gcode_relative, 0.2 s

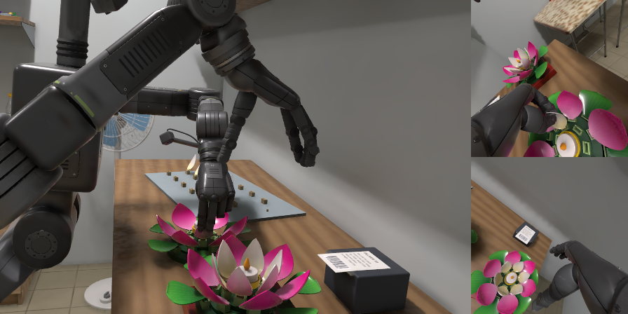R 329 -462 302, 0 0 -100, 100 0 0, 96, tips 15 -12 123, 21 106 124, 4 106 125, -13 107 122, -28 104 102. L 306 -175 86, 0 9 -100, 8 99 9, 0, tips 15 -40 124, 24 -50 126, 6 -51 125, -10 -43 56, -22 -42 51. Base. Camera 129 -1041 425, 26 94 -21, 97 -25 6

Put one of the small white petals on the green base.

T2 G91 G1 X-0.5 Y0.5 Z-1.4 A0.0 B0.0 C0.0 S0.2
